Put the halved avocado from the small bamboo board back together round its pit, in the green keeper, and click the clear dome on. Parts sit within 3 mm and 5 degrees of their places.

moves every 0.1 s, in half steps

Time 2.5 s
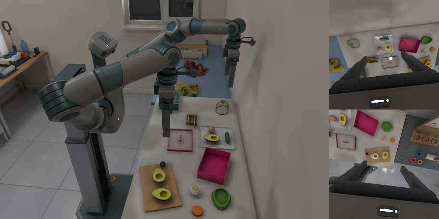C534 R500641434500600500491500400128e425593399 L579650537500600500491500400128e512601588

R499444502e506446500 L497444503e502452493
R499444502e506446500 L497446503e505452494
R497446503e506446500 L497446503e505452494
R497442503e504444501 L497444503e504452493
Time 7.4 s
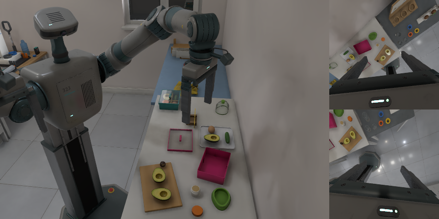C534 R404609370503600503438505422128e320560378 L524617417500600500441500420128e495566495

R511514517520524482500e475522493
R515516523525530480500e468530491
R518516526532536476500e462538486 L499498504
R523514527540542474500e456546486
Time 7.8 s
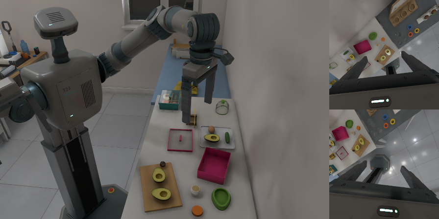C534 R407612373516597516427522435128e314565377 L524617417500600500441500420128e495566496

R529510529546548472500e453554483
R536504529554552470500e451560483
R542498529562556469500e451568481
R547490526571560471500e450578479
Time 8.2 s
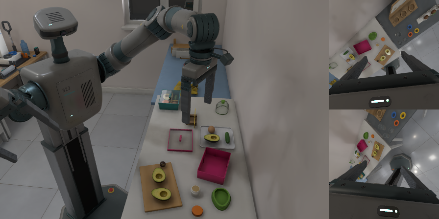C534 R412614377540585535419550470128e305575375 L524617416500600500441500420128e495566495

R552480520581562472500e453588476
R554470513591562475500e457594475
R557464502600562479500e462606472
R559458489609562482500e469612472
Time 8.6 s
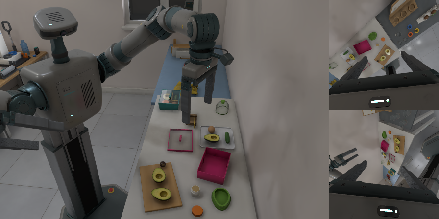C534 R421610379567554551427562529128e297590371 L524617417500600500441500420128e495566495

R559456474621558487500e478618469
R561460461631554490500e488622468
R564470448639548496500e499626467
R567486436647540502500e513630465
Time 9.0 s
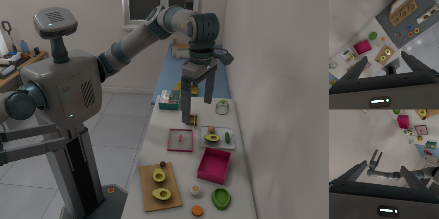C534 R432604373587510549450520584128e294610366 L524617416500600500441500420128e495566496

R571506431653532509500e528632460
R580530432656524514500e543634462 Le499504490
R591558442661518521500e558632462
R603588461662510527500e570624462
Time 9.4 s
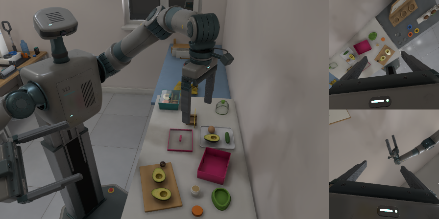C534 R445607361594480528466440573128e299631360 L524617416500600500441500420128e495566496

R616616484663504535500
R621636508654500542500
R621646527643500547500
R613652544628502552500
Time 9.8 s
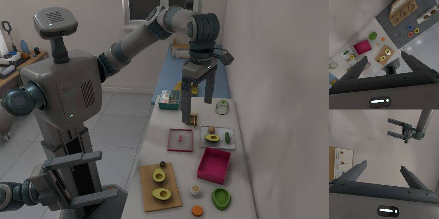C534 R465629359599486509486401493128e315649354 L524617417500600500441500420128e495566496

R602654557615504556500e609552474
R590654571604506561500e612534475
R577652584592506564500e612520477
R560650597581508570500e615508479
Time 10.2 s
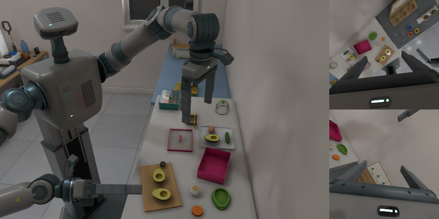C534 R482655369599515506516427434128e333658350 L524617417500600500441500420128e495566496

R540646607572508573500e614502483 L499498504
R521638613561508574500e615494487
R501630615551510574500e612488490
R481618612541510575500e610480492
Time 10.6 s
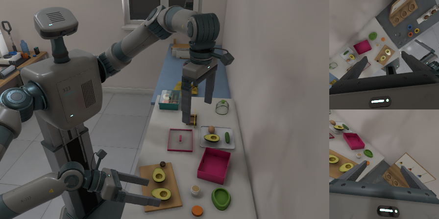C534 R487680387585551515534469411128e351658348 L524617417500600500441500420128e495566496

R464606604532512574500e605476496
R451594594522512573500e602472499
R440582580514514569500e597466503
R432568566507514567500e591462504
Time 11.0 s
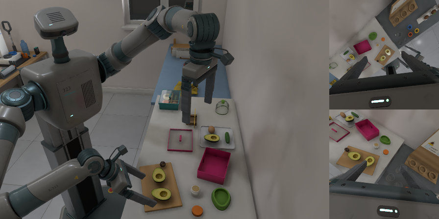C534 R480697404559578520534498406128e368653348 L524617416500600500441500420128e495566496

R428556553500514563500e585462506
R426544539494512558500e580464510
R427534528491512553500e572464510
R430524519489512547500e564462510
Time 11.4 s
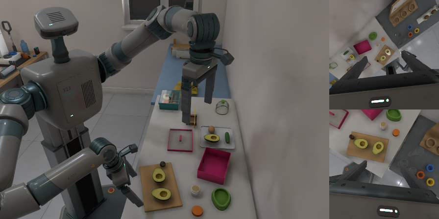C534 R468706411530594515525507403128e381647349 L524617417500600500441500420128e495566496

R436516511487510541500e555468511
R443510506486510536500e549472511
R451506502486508529500e543478512
R458502500487508525500e533476507
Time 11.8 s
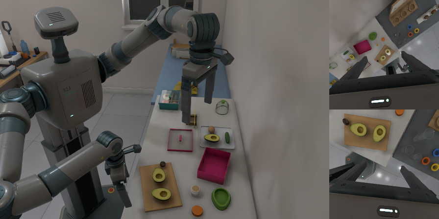C534 R458708412510599506517504402128e389642351 L524617416500600500441500420128e495566496

R466498500489506518500
R477498499491504513500
R485496500494502508500
R492498502497500505500
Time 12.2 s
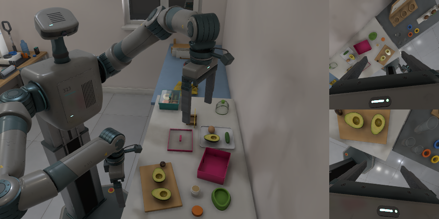C534 R454708411501600500514500401128e393639351 L524617417500600500441500420128e495566495

hold
hold
R499498502
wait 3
R499498502
R497496503
R497496505
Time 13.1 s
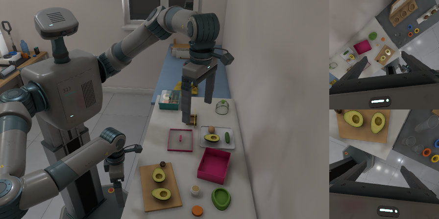C534 R453708411500600500514500401128e393639352 L524617417500600500441500420128e495566495

hold
hold
hold
L492524509500498500460
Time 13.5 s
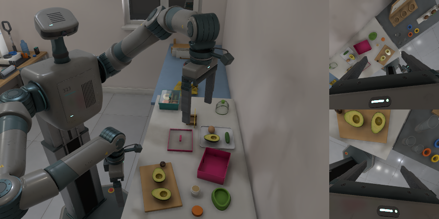C534 R453708411500600500514500401128e393639352 L524617417500600500441500420127e495566495

L483554511500494500460
L474592518500490500473
L466616520500486500500e534508536
L461632524500484500500e532512532
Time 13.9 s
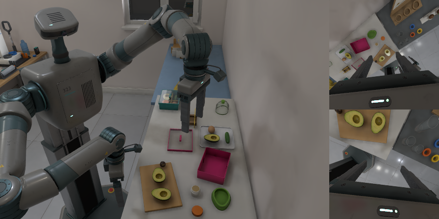C534 R453708411500600500514500401128e393639352 L520633419500600500446501416087e499566501

L457638525498484501500e530516523
L457640523498484501500e527524513
L457640523498484501500e535540506
L459640523500484500500e542554500
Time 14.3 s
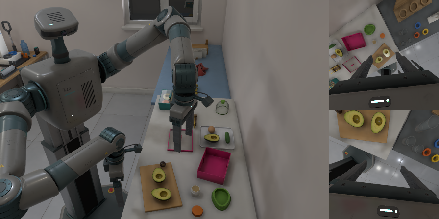C534 R453708411500600500514500401128e393639352 L513657422501600500454500411087e503569505

L459640523501484502500e538556493
L459640523501484502500
L459640523498484501500e533566486
L457640523498484501500e532570482
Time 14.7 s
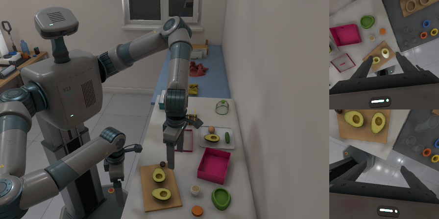C534 R453708411500600500514500401128e393639352 L506682425500600500463500407087e509578504

L457638523498484501500e536584481
L459638523500486500500e532588476
L459640523500486500500e532600476
L459640523500484500500e528604475
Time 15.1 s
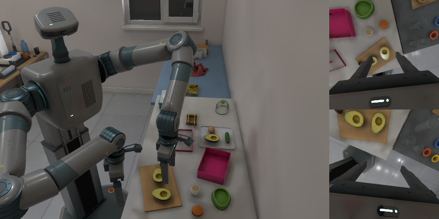C534 R453708411500600500514500401128e393638352 L500706429500600500471500404087e514591500

L461636522500484500500e527610479
L468616518498486501500e522602483
R499498502 L477592513498490501500e515582487
L486560508e507554489
